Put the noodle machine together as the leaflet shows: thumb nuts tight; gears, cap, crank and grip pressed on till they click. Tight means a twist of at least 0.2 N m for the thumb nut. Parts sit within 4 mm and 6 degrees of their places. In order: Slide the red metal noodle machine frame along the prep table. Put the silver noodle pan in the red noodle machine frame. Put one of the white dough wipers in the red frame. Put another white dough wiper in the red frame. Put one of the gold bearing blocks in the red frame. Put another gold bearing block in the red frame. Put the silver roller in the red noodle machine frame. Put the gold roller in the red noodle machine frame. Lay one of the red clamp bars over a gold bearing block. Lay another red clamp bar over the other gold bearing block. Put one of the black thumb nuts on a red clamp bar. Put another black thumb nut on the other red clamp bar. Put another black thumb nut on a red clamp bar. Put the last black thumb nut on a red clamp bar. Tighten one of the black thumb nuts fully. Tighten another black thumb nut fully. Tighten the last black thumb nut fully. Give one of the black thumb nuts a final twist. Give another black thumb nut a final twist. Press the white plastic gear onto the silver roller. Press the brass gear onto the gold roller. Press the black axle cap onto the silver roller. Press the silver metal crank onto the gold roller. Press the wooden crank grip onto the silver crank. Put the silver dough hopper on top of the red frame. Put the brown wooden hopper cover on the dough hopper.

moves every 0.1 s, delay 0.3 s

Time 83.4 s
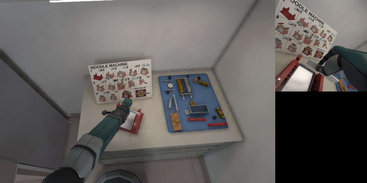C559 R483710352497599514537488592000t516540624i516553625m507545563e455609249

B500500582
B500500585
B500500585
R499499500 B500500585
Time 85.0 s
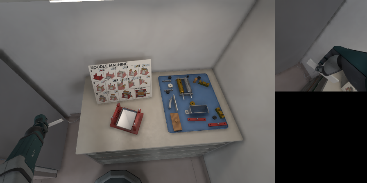C559 R369710322488599507456489589000t516540624i516553625m507545563e429609234

B493500502
B480500500
B468500499
B467500499
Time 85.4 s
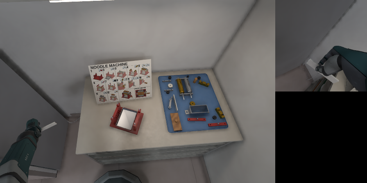C559 R366710320488599506453489587000t516540624i516553625m507545563e429609233

B478500500
B493500496
B500500485
B501500469
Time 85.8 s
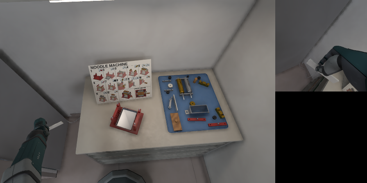C559 R379709321487599506453489587000t516540624i516553625m507545563e441609234

R502499501 B500500455
B500500442
R500500500 B500500433
B500500426
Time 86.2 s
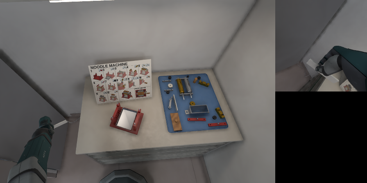C559 R385710326488599507458489590000t516540624i516553625m507545563e443609237

B500500424
R500500500 B500500424
B500500429
B500500436
